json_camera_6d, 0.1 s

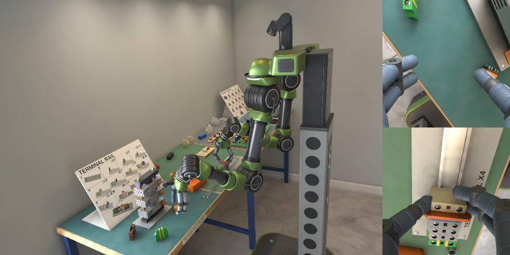R 194 198 1672, 10 95 29, 95 0 -32, 29, tips 0 -24 145, 12 16 144, -12 28 147. L -62 337 1217, -14 94 30, -39 -33 86, 68, tips 0 43 146, 12 -42 147, -12 -42 147. Base. Camera 779, -10 -95 -31
{"right": {"position": [0.194, 0.198, 1.672], "rotation": [0.307, -0.310, 0.900, 0.946, -0.003, -0.323], "gripper": 0.029, "thumb": [0.000, -0.024, 0.145], "index": [0.012, 0.016, 0.144], "middle": [-0.012, 0.028, 0.147]}, "left": {"position": [-0.062, 0.337, 1.217], "rotation": [-0.912, -0.001, -0.411, -0.388, -0.331, 0.861], "gripper": 0.068, "thumb": [0.000, 0.043, 0.146], "index": [0.012, -0.042, 0.147], "middle": [-0.012, -0.042, 0.147]}, "base": [0.000, 0.000, 0.000]}

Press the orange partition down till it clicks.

{"right": {"position": [0.196, 0.211, 1.675], "rotation": [0.305, -0.310, 0.901, 0.947, -0.003, -0.322], "gripper": 0.014, "thumb": [0.000, -0.015, 0.143], "index": [0.012, 0.016, 0.144], "middle": [-0.012, 0.013, 0.143]}, "left": {"position": [-0.062, 0.337, 1.217], "rotation": [-0.912, -0.001, -0.411, -0.388, -0.331, 0.861], "gripper": 0.069, "thumb": [0.000, 0.043, 0.146], "index": [0.012, -0.042, 0.147], "middle": [-0.012, -0.043, 0.147]}, "base": [0.000, 0.000, 0.000]}
